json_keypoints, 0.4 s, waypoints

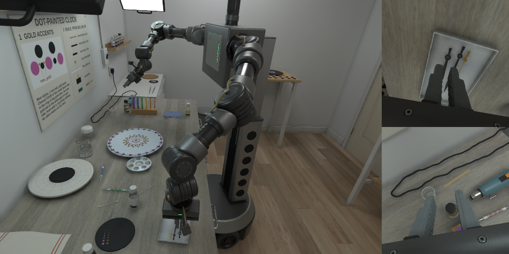R 591 -426 962, 61 -35 -71, -50 -87 0, 30. L 416 632 797, -5 -20 -98, 96 -27 0, 10. Base. Camera 534 1137 1436, -23 -86 -46, -97 23 5
{"right": {"points": [517.7, -383.9, 1047.2, 603.6, -404.5, 962.2, 578.6, -447.9, 962.2]}, "left": {"points": [421.8, 656.3, 914.2, 430.0, 628.3, 796.9, 401.1, 636.4, 796.7]}, "base": [0.0, 0.0, 0.000]}

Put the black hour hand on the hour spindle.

{"right": {"points": [517.7, -383.6, 1047.3, 603.6, -404.3, 962.3, 578.5, -447.7, 962.3]}, "left": {"points": [419.0, 644.3, 884.3, 426.9, 616.1, 766.9, 398.1, 624.5, 766.8]}}
